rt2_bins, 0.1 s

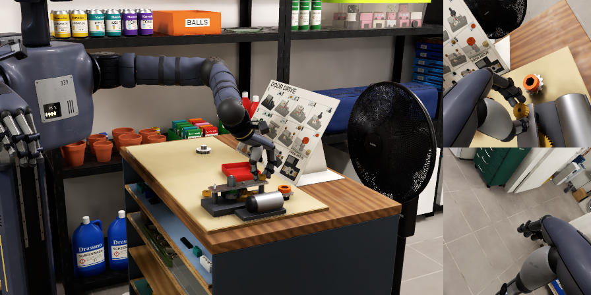R 454 -353 306, 0 0 -100, 100 0 0, 96, tips 15 -12 123, 21 106 124, 4 106 125, -13 107 122, -28 104 102. L 586 306 96, 0 1 -100, -23 -97 -1, 23, tips 14 -26 124, 24 -64 126, 7 -64 125, -10 -42 56, -22 -42 51. Base. Camera 1283 -883 590, -55 78 -29, 82 58 0

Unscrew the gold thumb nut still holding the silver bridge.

0 128 128 128 128 128 128 0 128 128 128 128 128 128 128 128 128 128 128 128 128 128 128 128 128 128 128 128 109 173 128 128 128 128 126 128 128 127 128 128 129 130 128 128 128 128 128 128
